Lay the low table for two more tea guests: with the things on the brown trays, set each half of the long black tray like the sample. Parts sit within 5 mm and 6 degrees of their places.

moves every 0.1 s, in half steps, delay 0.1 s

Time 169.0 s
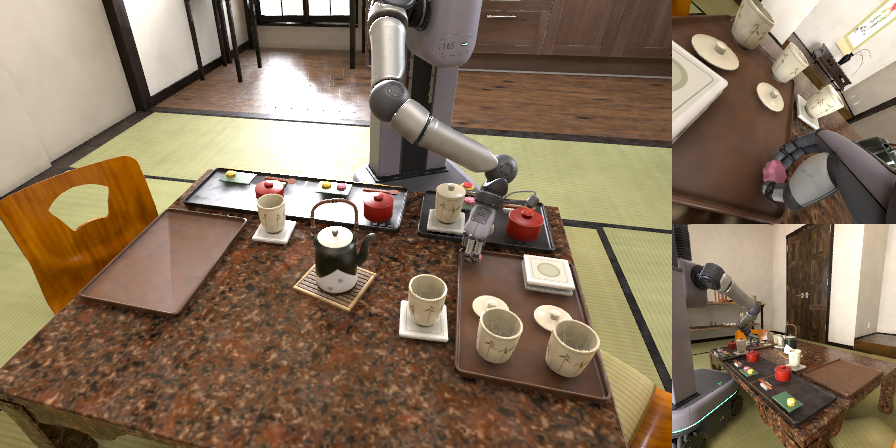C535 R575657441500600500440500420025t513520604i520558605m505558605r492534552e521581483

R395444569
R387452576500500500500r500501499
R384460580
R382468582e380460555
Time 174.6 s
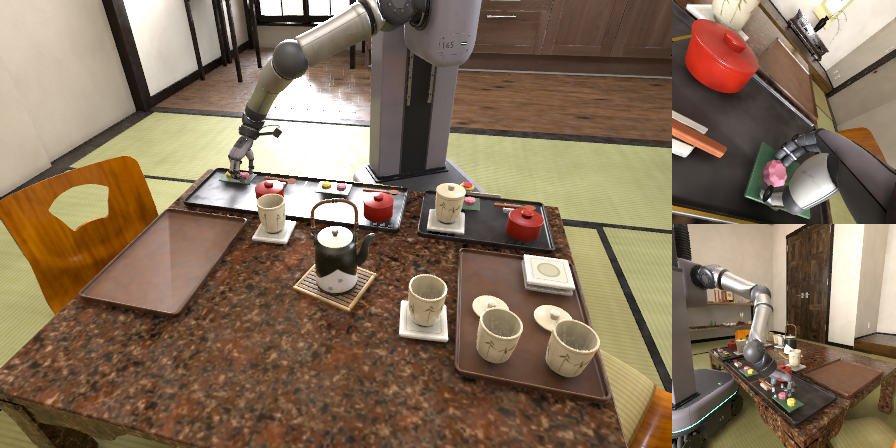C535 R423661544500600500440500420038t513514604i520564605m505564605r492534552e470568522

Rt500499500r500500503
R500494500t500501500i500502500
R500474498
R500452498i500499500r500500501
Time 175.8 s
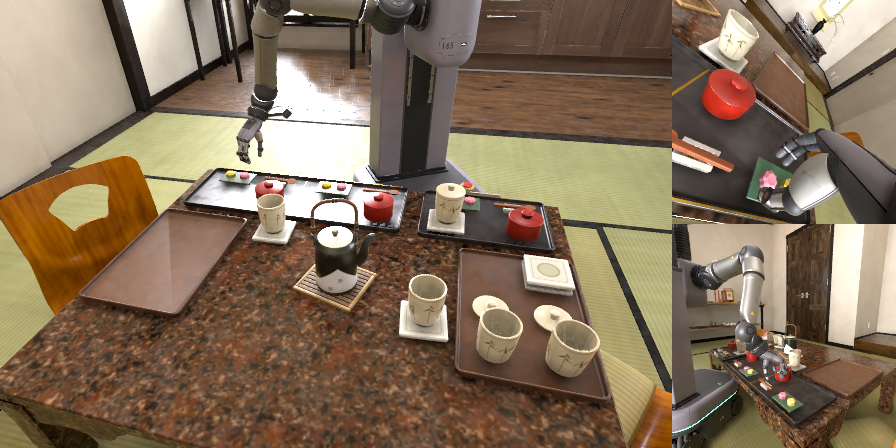C535 R432645544500600500439500421039t513513604i520565605m505565605r492534556e463534540

R504496498
hold
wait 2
R500490500e498494498
R500474500e498480496
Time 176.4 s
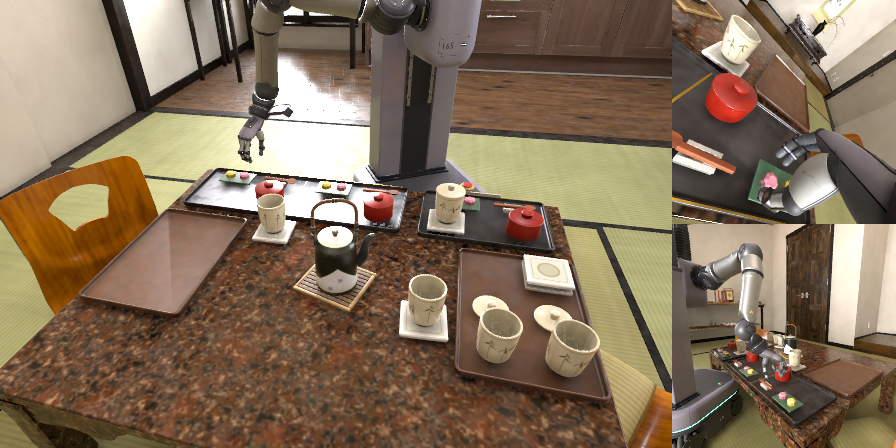C535 R433644544500600500440500420039t513513604i520565605m505565605r492534556e463533541

R500454500e500458498
R502438500e502440504
R502432498e501434506
R502430498e502432504
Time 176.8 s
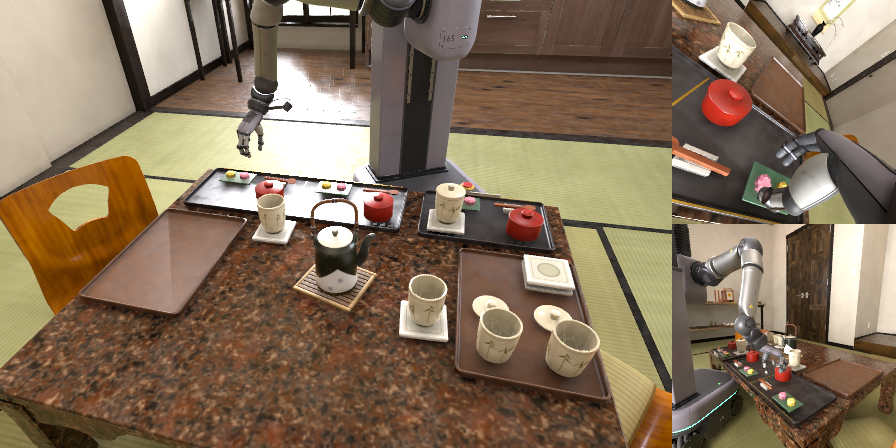C535 R433636544500600500440500420039t513513604i520565605m505565605r492534556e463525541

R500436498e500440500
R500444500e498448498
R502456500e497462492
hold
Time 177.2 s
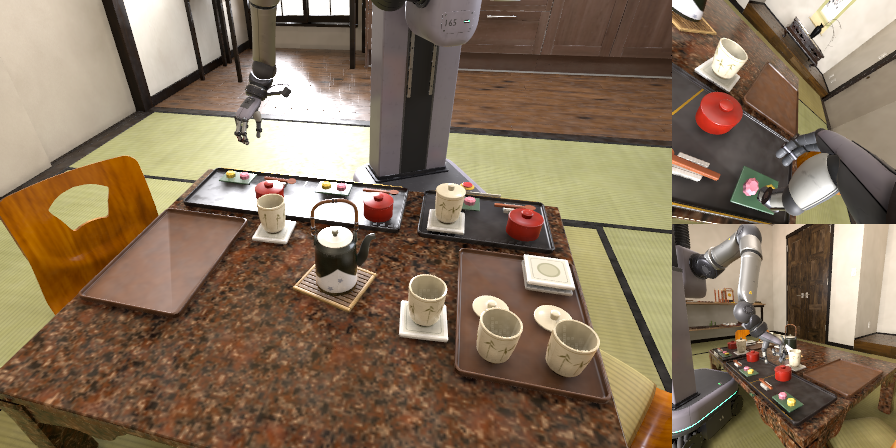C535 R433628544500600500440500420039t513513604i520565605m505565605r492534556e463516541

hold
hold
R500496498
hold
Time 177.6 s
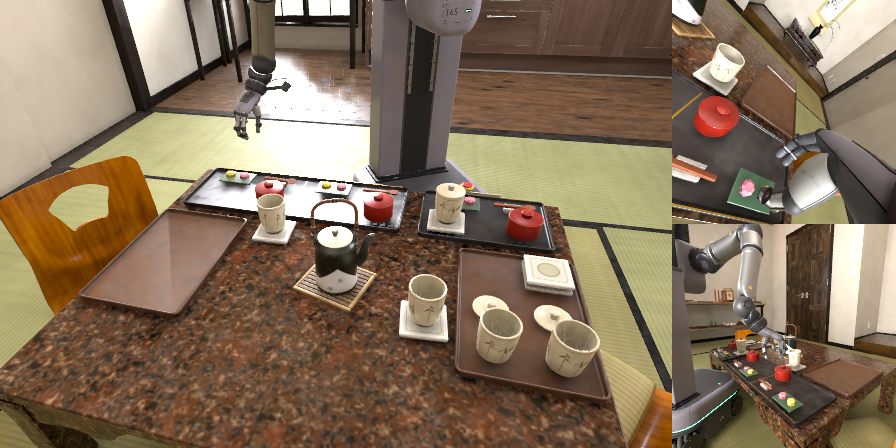C535 R433626544500600500440500420039t513513604i520565605m505565605r492534556e463515540

hold
hold
R502498500 B500499502
B500497511
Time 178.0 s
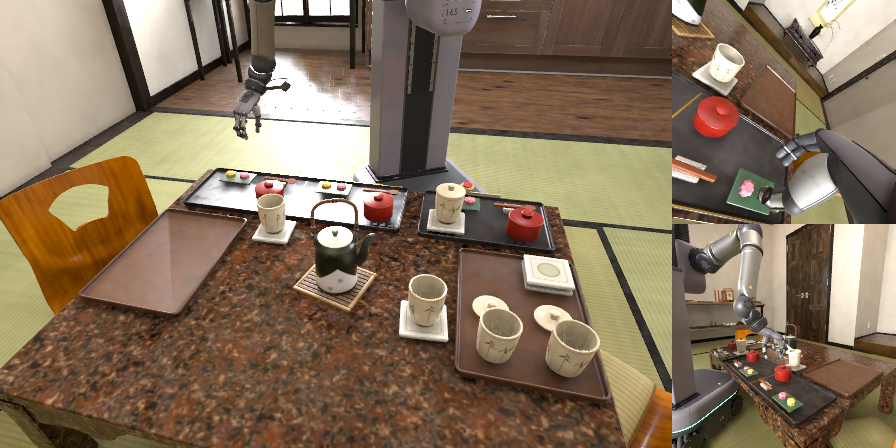C535 R433625544500600500440500420039t513513604i520565605m505565605r492534556e463514540

B500493527
B500488544
B500485556
B500483564
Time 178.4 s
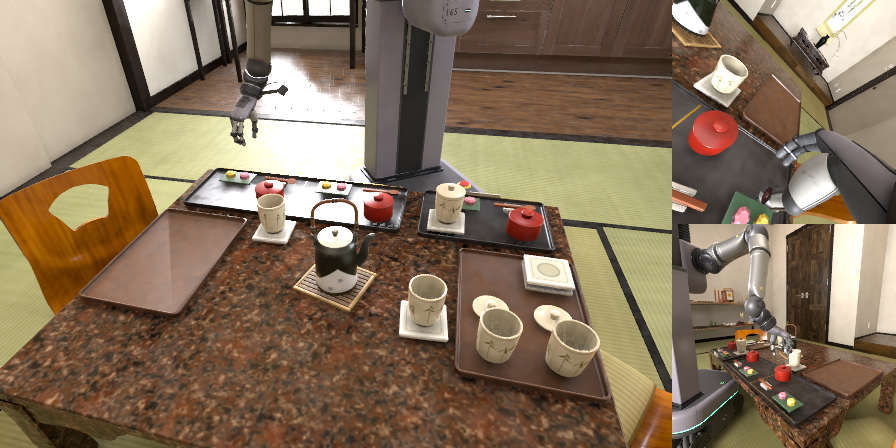C535 R432625527500600500450500414039t513513604i520565605m505565605r492534556e463514527

B500483565
B501485560
B501487550
B500491536
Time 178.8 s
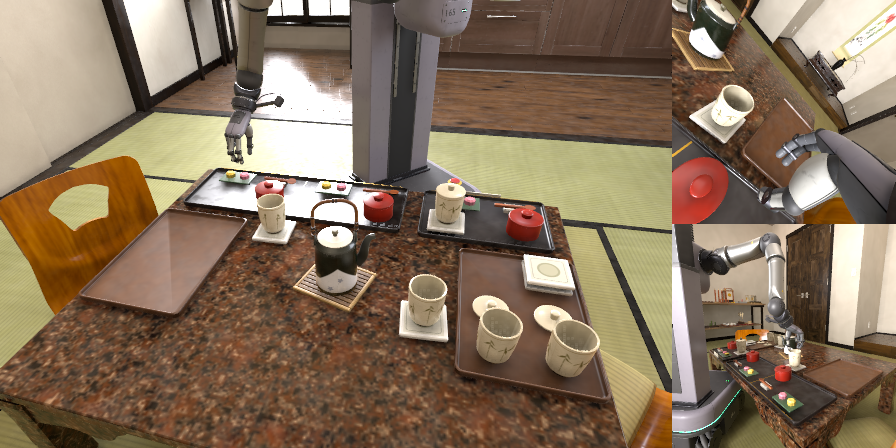C535 R436625502500600500466500406039t513513604i520565605m505565605r492534556e466514507

B500495519
B500497511
B501495520
B502491538
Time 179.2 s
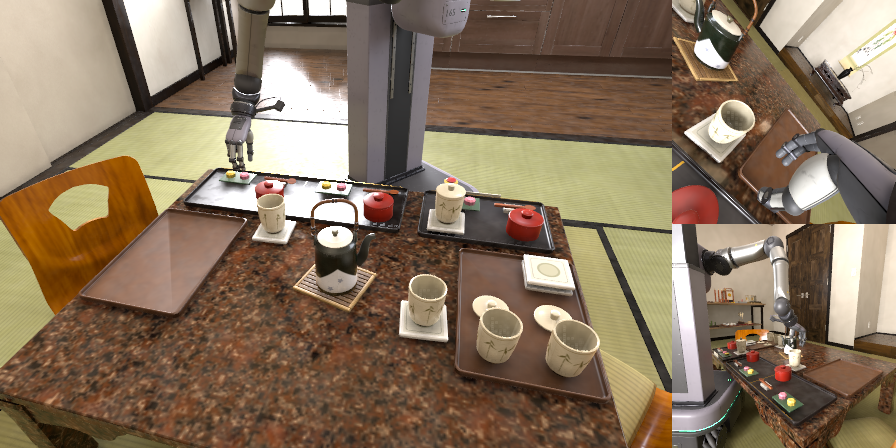C535 R438625494500600500472500404039t513513604i520565605m505565605r492534556e467514501

B503486553
B503484561
B503484561
B503486555
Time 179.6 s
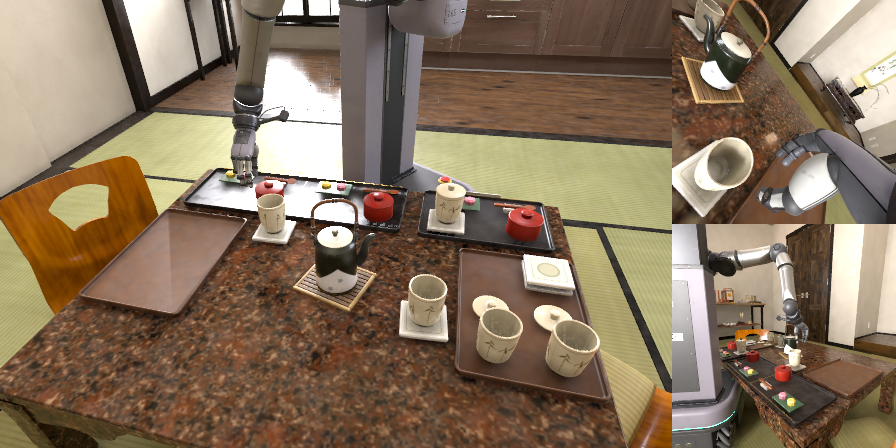C535 R447626470500600500488500401039t513513604i520565605m505565605r492534556e475514482

B502489542
B501493525
hold
hold
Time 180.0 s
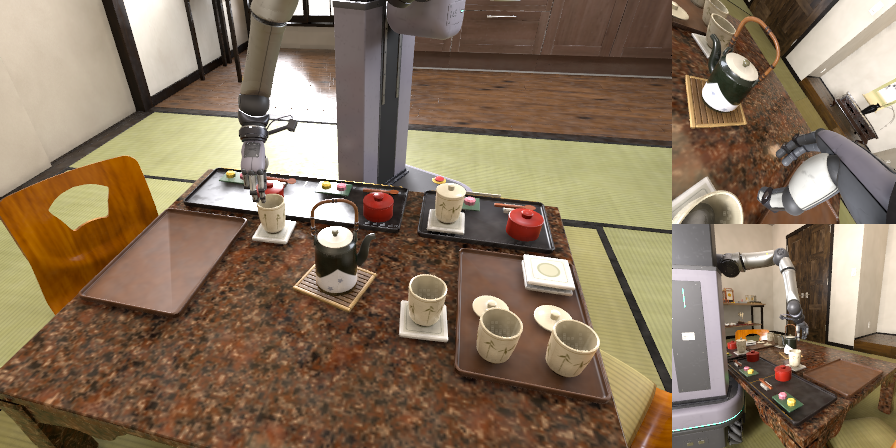C535 R453625458500600501497501400039t513513604i520565605m505565605r492534556e480514473

hold
hold
hold
Rt500499500i500502500m500501500
Rt500490501i500513499m500507500r500500504
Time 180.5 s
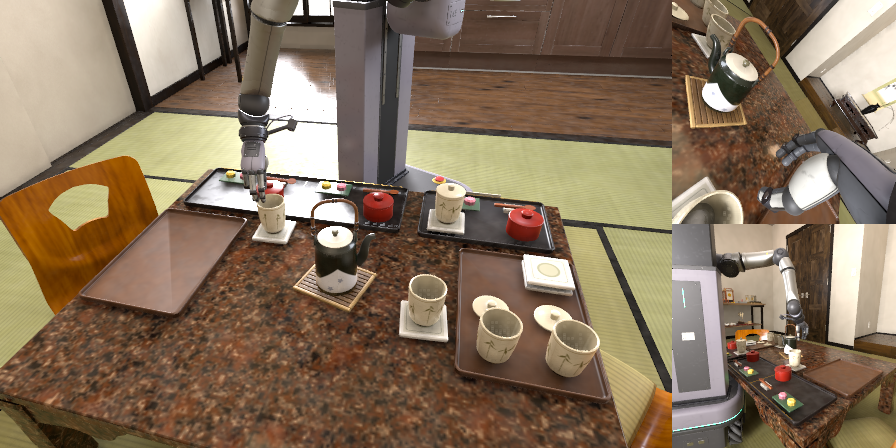C535 R453625459500600500497500400039t513513604i520565605m505565605r492534556e480514473

Rt500474498i499525496m500519499r499506522
Rt500463489i498533490m499533492r497536540
Rt498468486i498529488m498536487r495566531
Rt500479486i499521488m498525488r498564511
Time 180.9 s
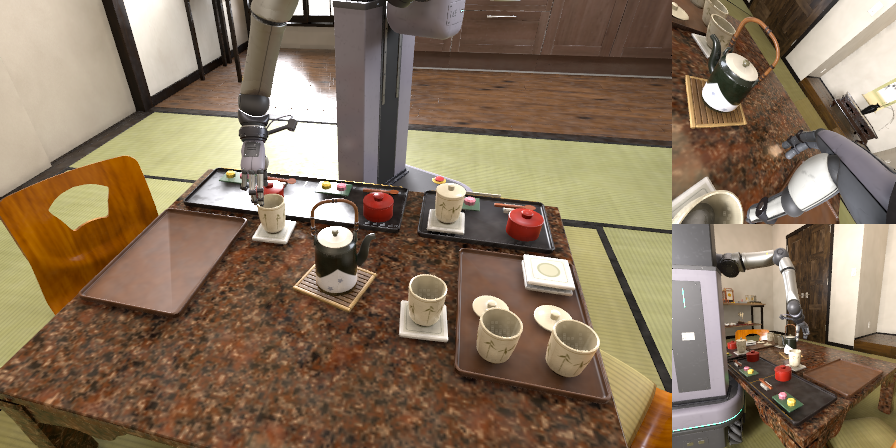C535 R453625459500600500497500400081t513483600i519595599m505591601r487551590e480514473

Rm499513493r501544492
Rm500506496r503519492
Rr502509495
R512496501500498500500t500505505i499492507m500492507r502494505
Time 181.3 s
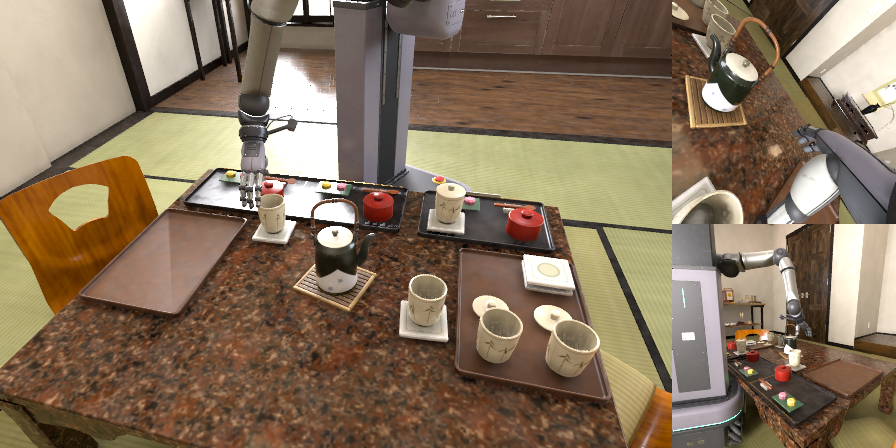C535 R453625459500600500497500400081t513469589i518610590m504610591r489609590e480514473

R532492499500492500500t500512509i499488509m500488509r500489508
R562488498500486500500i500488508m500489508r500492506
R595484495500478500500t500508505r500495504
R621482491500472500500t500499500i500498501m500500499
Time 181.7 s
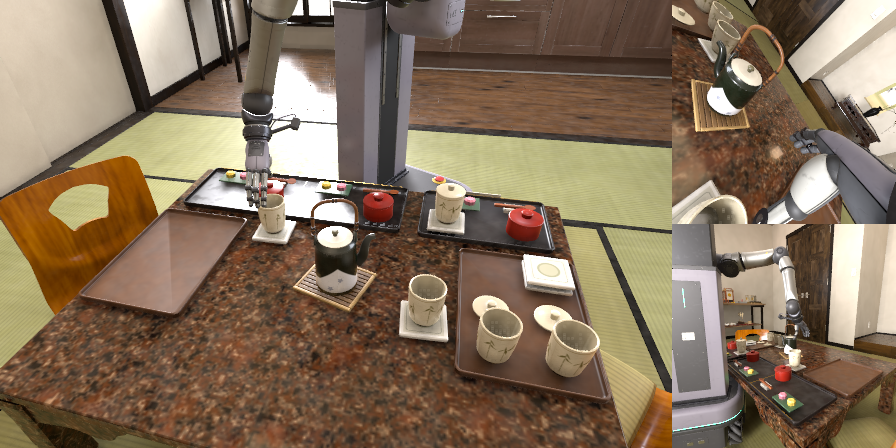C535 R459624459500600500501500400081t513479597i518598599m504599600r490600596e480510475

R640480489500466500500t500493495i500500501m500499501r500498501
R648482486500464500500t500498499
R650486484500464500500t500502501
R652492482500464500500i500499500
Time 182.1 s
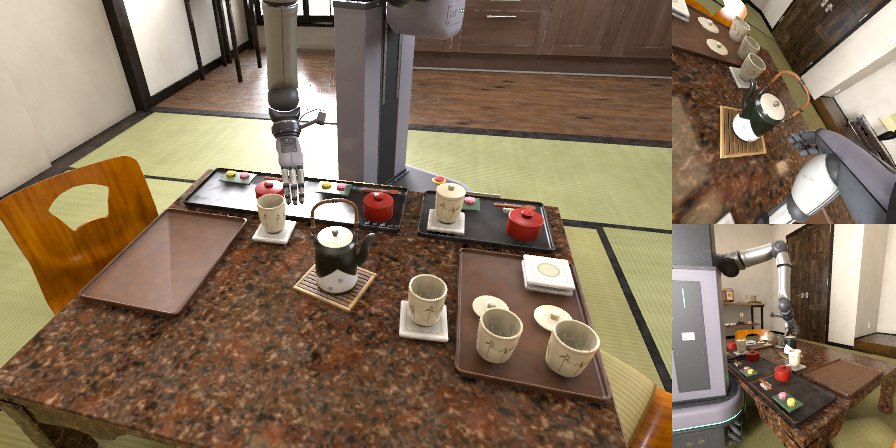C535 R480622457499600501519501402081t513477596i518598600m504598601r490598598e480504477

R652496480500464498500t500503502i500499500
R651500478500464498500t500502501
R651506474500462498500
R649512472500462500500
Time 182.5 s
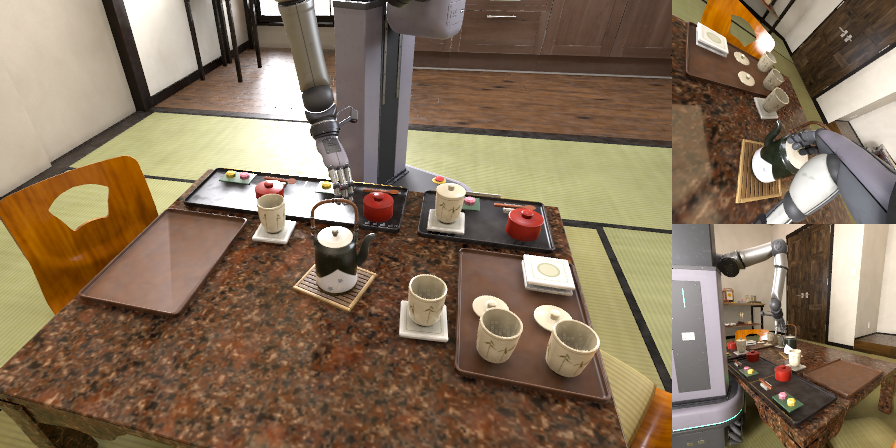C535 R504622454500600501537501407081t513481599i518597600m504598601r490598598e482505474

R647516469498464500500
R648518467498464500500
R646522465500464500500
R646526463500464500500
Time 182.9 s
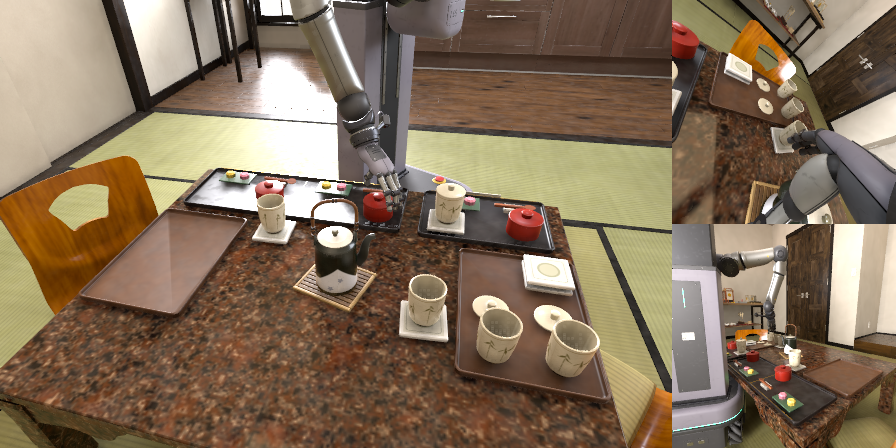C535 R527624449500600500555500417081t513481599i518597600m504598601r490598598e485513467

R644532463500464498500
R642534461498464498500
R642538461498464498500
R640538459500464500500
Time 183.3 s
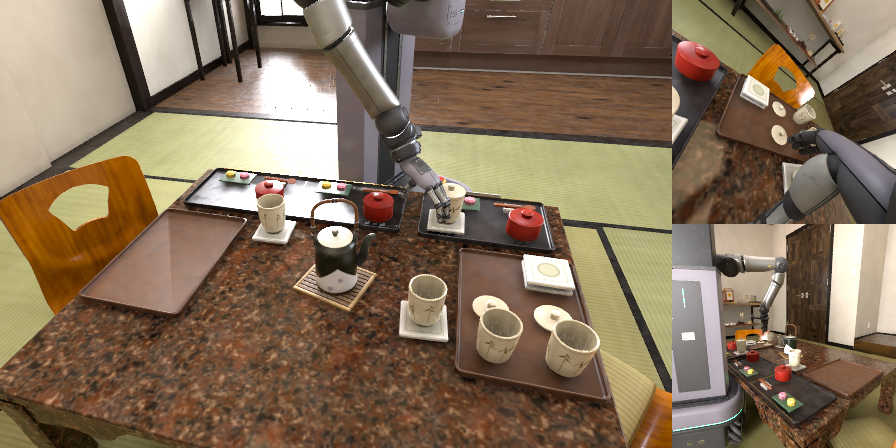C535 R550630443500600500571500429081t513481599i518597600m504598601r490598598e492526460

R640540459500464500500
R640542459500464500500
R640544459498466500500e587586470
R640544459498466500500e603576469
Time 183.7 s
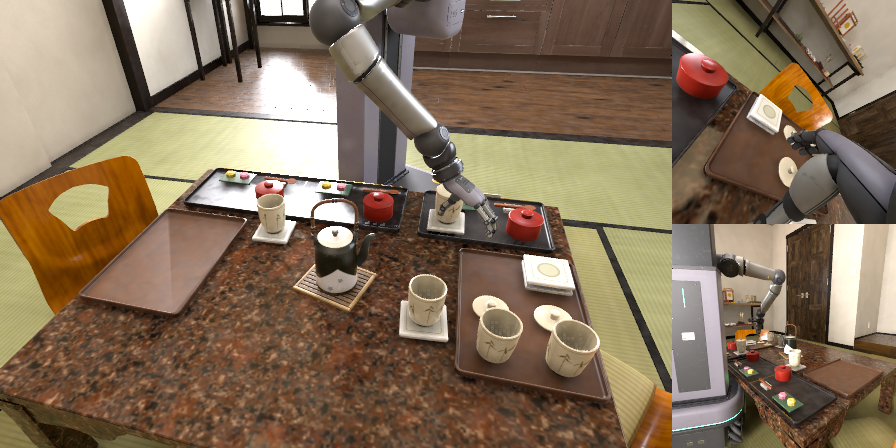C535 R575638436500600501584501446081t513481599i518597600m504598601r490598598e503540454

R638544461498466500500e617562471
R638544462500466500500e639544469
R636546464500466500500
R626544463498470500500
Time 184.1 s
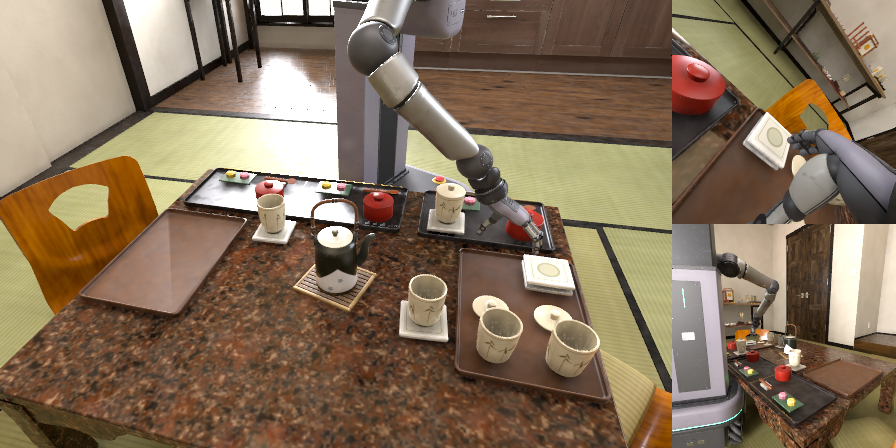C535 R594645431499600501592501461081t513481599i518597600m504598601r490598598e524549450

R604536465496476498500
R575526467496482498500
R544516476496490500500
R523508486
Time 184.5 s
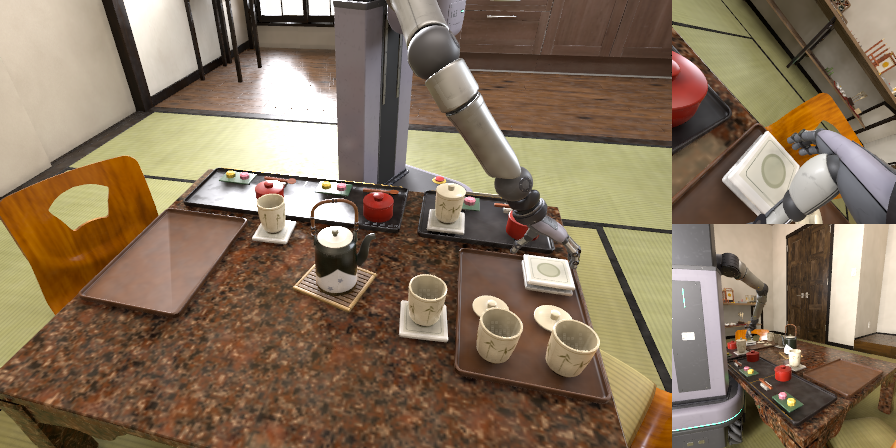C535 R610652426500600501596500473081t513481599i518597600m504598601r490598598e548548449

hold
hold
hold
hold
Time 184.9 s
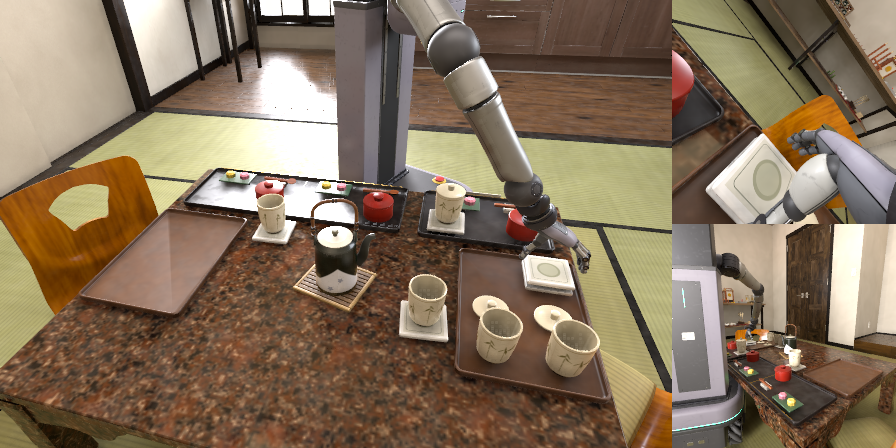C535 R612652425500600500597500474081t513481599i518597600m504598601r490598598e551549450

hold
R498512502
R498524504
R498534504500498500500
R498534502
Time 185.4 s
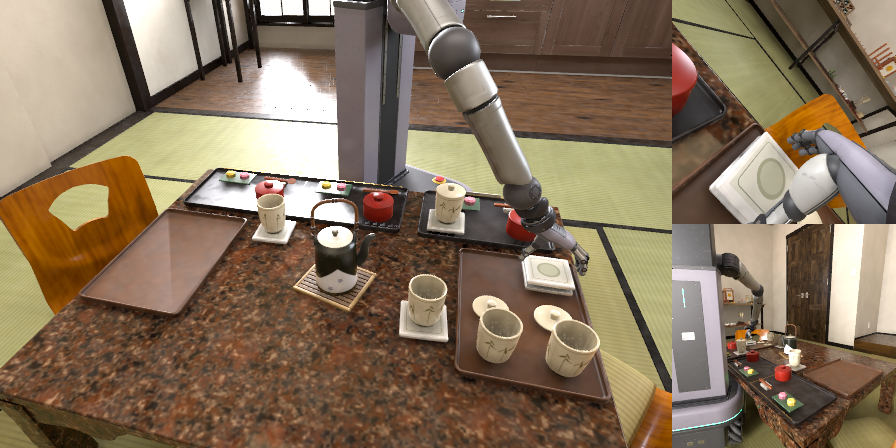C535 R612655425500600500597500475081t513481599i518597600m504598601r490598598e552551451

R500528502
R500518500
R500510502
hold
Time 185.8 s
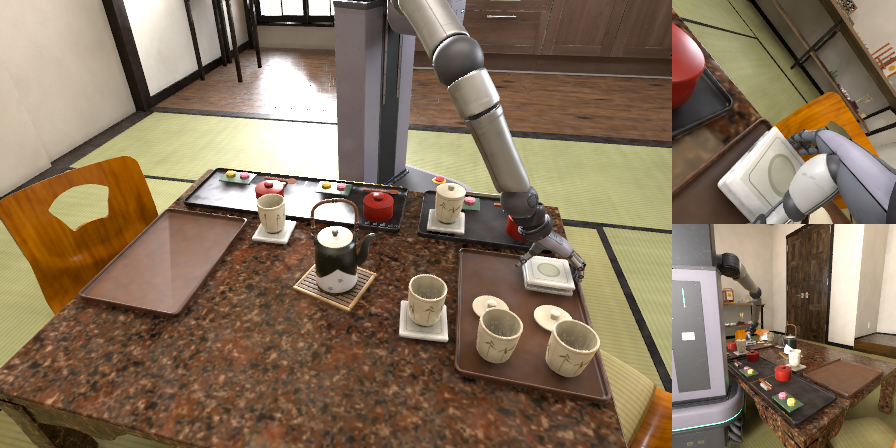C535 R611659425500600500597500475081t513481599i518597600m504598601r490598598e554554454

hold
hold
Rt500503502i500496503m500495503r500496503
Rt500504502i500495503m500494503r500495503
Rt500504502i500493504m500494503r500494503
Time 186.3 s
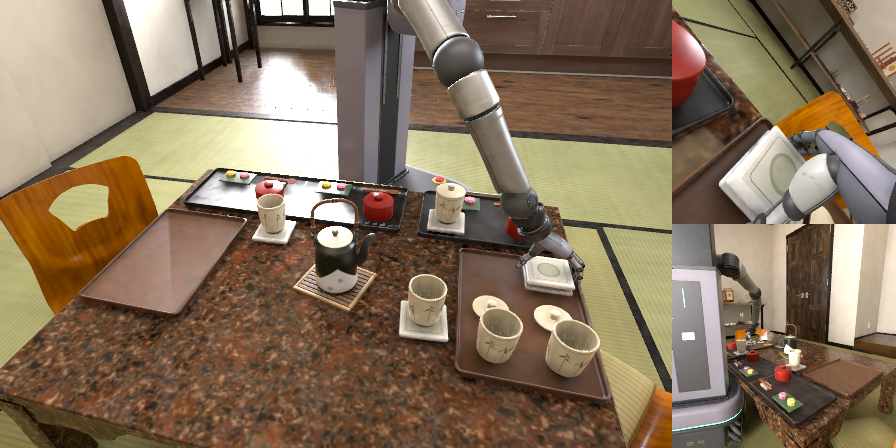C535 R612659425500600500597500475081t513483600i518595602m504594603r490595600e554555454

Rt500503502i500497501m500494502r500494502
Rt500501501m500495501r500495502
Rt500499500i500498501m499500500r500495501
Rt500509502i500494502m500499500r500498501
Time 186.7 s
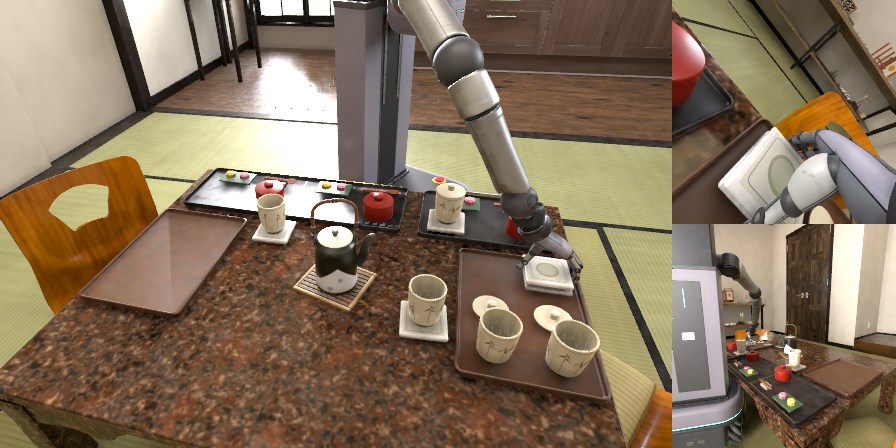C535 R612659425500600500597500475081t513483601i518593603m503590605r490590602e554555454

Rt500518504i500489503m500497500r500498501
R498496502t500524505i500486504m500494501r500497501
R494482503t500520504m500493501
R483466508
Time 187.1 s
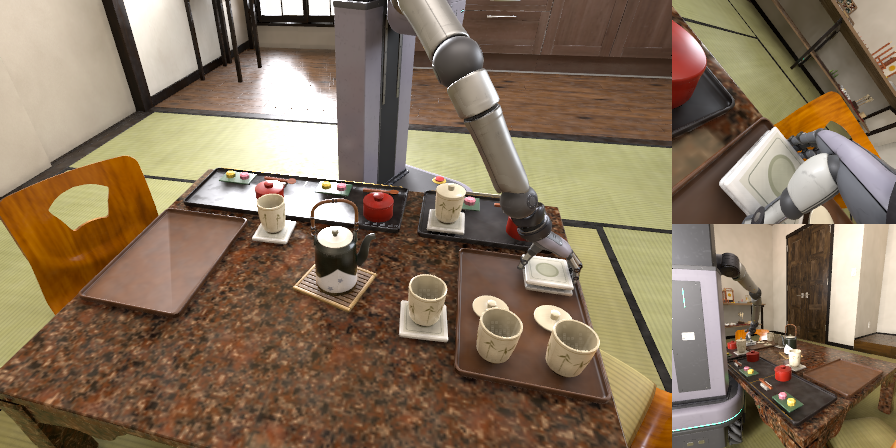C535 R611659426500600500597500475081t513487602i518591603m503590605r490590602e554554453

R453458526r500496501
R424458543
R397460555
R382462555
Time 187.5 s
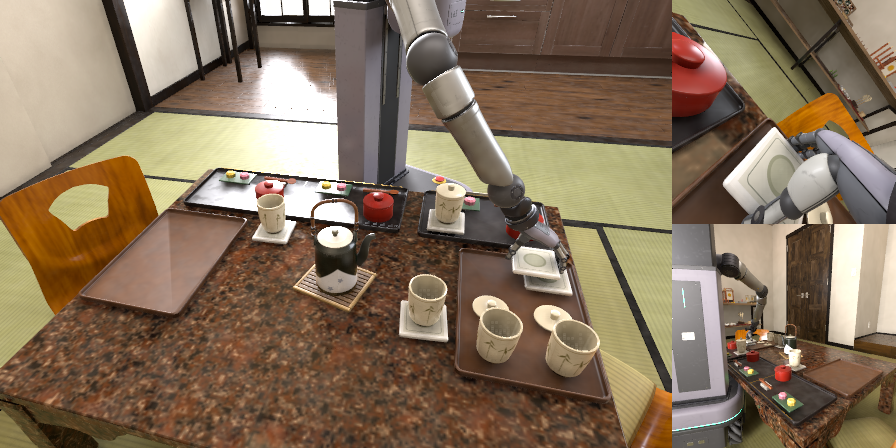C535 R598653433499600501597501475081t514487602i518591603m503590605r489590602e534552450

R376464555t498519503
R374470557
R374474561
R376478561
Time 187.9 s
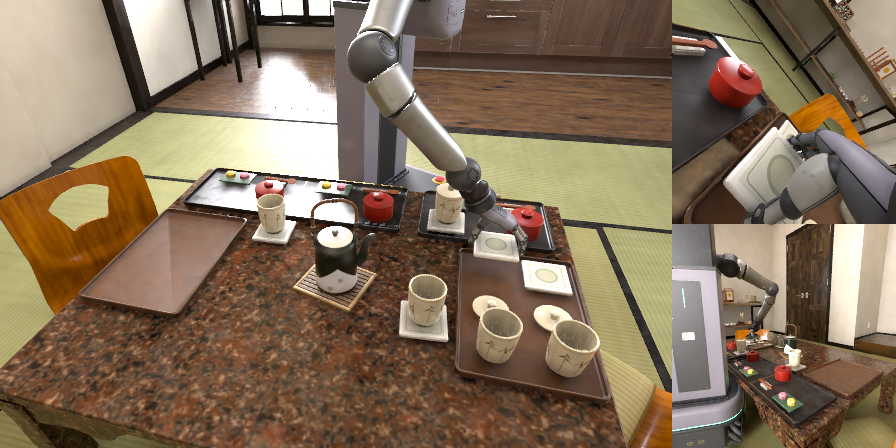C535 R580650441500600500597500475081t514488603i518592603m503591605r489591602e509550455

R388482556i499485504m500491501r501497501
R403484549
R414488544t497517502r501496501
R424490539
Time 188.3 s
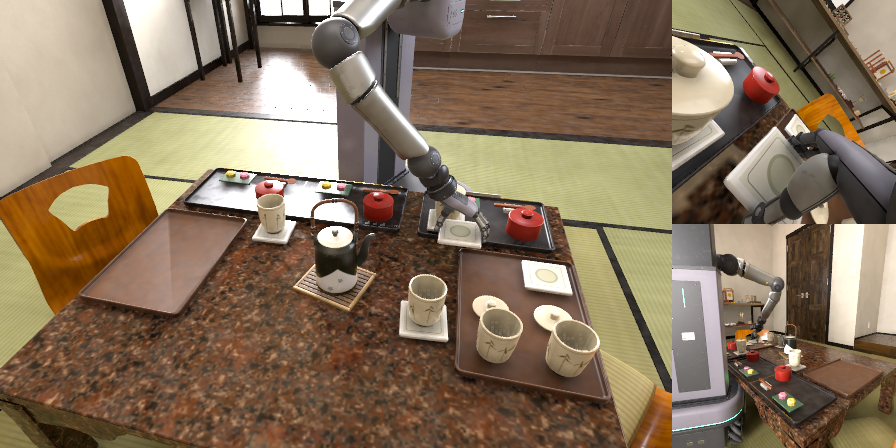C535 R564647449500600500597500475081t514488603i517593603m503591604r490591602e496545461

R433492534
R439494531
R443494529t496516502
R441494531
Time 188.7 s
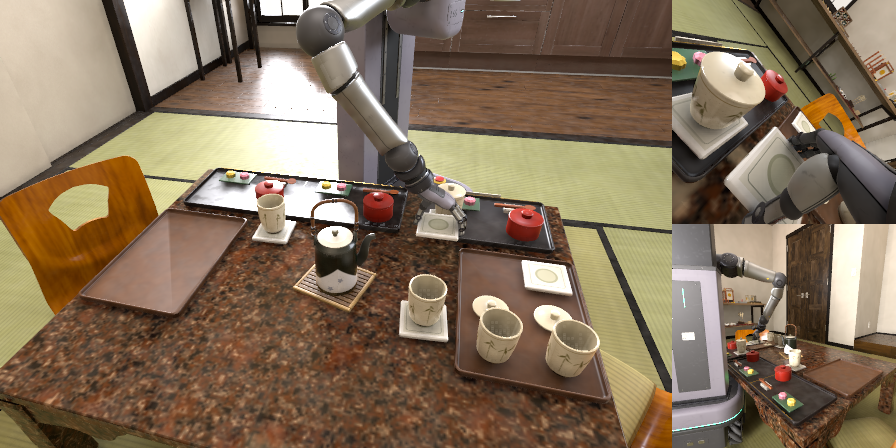C535 R552646454499600500597500475081t513489603i517593603m503591604r490591601e491540463

R424490543
R403488555
R385484566
R377482569
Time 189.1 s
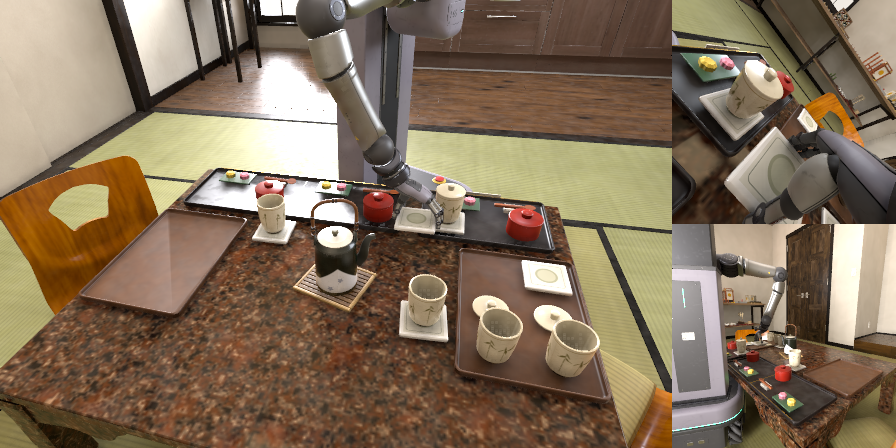C535 R536645462500600499597500475081t513489603i517593603m503591604r490591601e493531459

R373482569
R373486569t496515502i500484505
R373492571
R375498575
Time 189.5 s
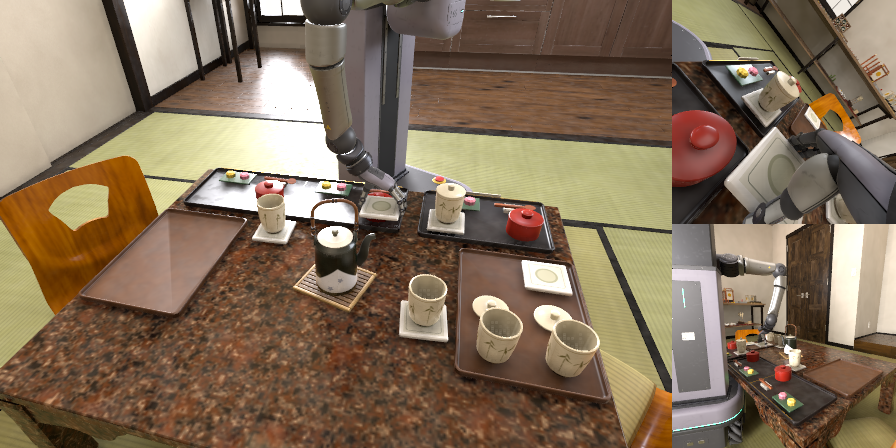C535 R518643472500600500597500475081t512488603i518593603m503591604r490591601e494528458

R378508581
R382516586
R387526588
R393534591
